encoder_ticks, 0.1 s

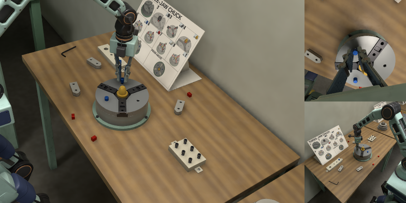R joints 6 37 2 96 -1 46 -49, 550 -42 118, 0 1 -100, 71 -71 0, 15. Torso joints 395. Base. Camera -74 -1066 1049, 46 60 -66, 83 -55 8
2121,2472,2073,3145,2031,2575,1494,15,395,0,0,2048

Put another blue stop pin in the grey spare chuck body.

2121,2478,2073,3146,2031,2568,1494,0,395,0,0,2048
